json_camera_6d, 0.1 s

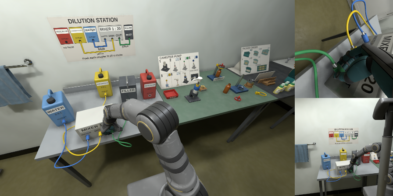R -218 203 699, 21 45 87, -90 43 -1, 14, tips 13 24 105, 21 50 105, 5 51 105. Base. Camera 658, 0 -76 -65
{"arm": {"position": [-0.218, 0.203, 0.699], "rotation": [0.378, 0.782, -0.496, -0.902, 0.433, -0.005], "gripper": 0.014, "thumb": [0.013, 0.024, 0.105], "index": [0.021, 0.050, 0.105], "middle": [0.005, 0.051, 0.105]}, "base": [0.000, 0.000, 0.000]}

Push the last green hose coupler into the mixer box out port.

{"arm": {"position": [-0.218, 0.202, 0.698], "rotation": [0.377, 0.790, -0.484, -0.909, 0.415, -0.031], "gripper": 0.016, "thumb": [0.013, 0.023, 0.105], "index": [0.021, 0.052, 0.105], "middle": [0.005, 0.053, 0.105]}, "base": [0.000, 0.000, 0.000]}
